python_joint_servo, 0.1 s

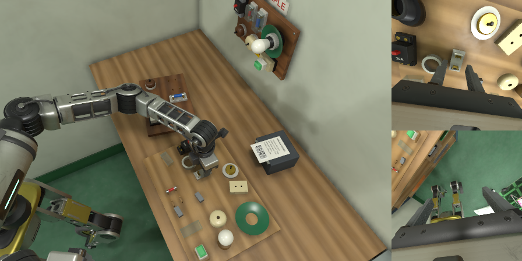R joints 149 44 -116 105 -47 98 -126, 352 -196 331, 0 0 -100, 0 -100 0, 110. L joints 74 33 -68 70 -107 98 65, 551 231 56, 0 0 -100, 54 -84 0, 41. Torso joints 343. Base. Camera 576 -224 933, -6 57 -82, 100 9 -1
right.servo_j([2.603, 0.771, -2.032, 1.832, -0.822, 1.709, -2.201])
right.gripper.move(0.110)
left.servo_j([1.290, 0.578, -1.180, 1.217, -1.873, 1.707, 1.140])
left.gripper.move(0.041)
torso.move(0.343)
base.move(0.000, 0.000, 0.000)

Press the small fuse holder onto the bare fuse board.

left.servo_j([1.280, 0.581, -1.182, 1.222, -1.876, 1.697, 1.140])
